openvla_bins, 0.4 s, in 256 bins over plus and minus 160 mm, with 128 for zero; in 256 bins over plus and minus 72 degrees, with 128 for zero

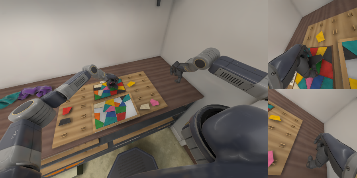R 260 -71 590, -1 65 76, -14 -75 64, 32, tips 15 14 109, 16 79 109, 6 44 74, -10 40 66, -22 39 60. L -159 -26 725, 8 69 71, -62 60 -51, 20, tips 17 -21 106, 17 -69 108, 6 -44 72, -10 -40 64, -21 -39 58. Base. Camera 1414, 0 -65 -76

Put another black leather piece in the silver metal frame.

128 128 128 128 128 128 86 128 128 128 128 128 128 128 128 128 128 128 128 128 128 128 134 128 112 129 125 123 51 128 128 128 128 128 128 128 128 128 128 128 128 128 128 128 128 128 128
